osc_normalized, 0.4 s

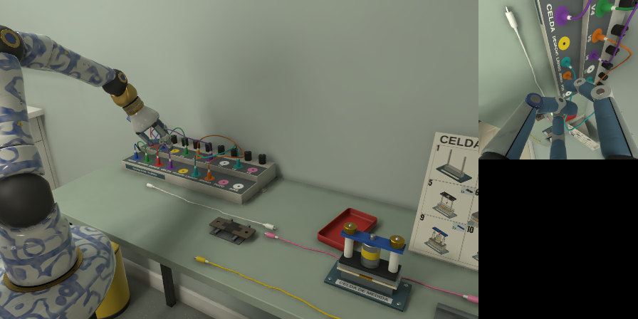R 559 94 160, 36 -32 -88, 65 -59 48, 24, tips 0 21 119, 17 9 146, -17 10 147. Base. Camera -262 -752 626, 75 52 -41, 55 -83 -5

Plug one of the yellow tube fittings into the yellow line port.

[-0.368, -0.570, 0.005, 0.341, 0.293, -0.314, 0.66, 0.000, 0.000, 0.000, 0.000, 0.000, 0.000, 0.000, 0.000, 0.000, 0.000, 0.000, 0.000]
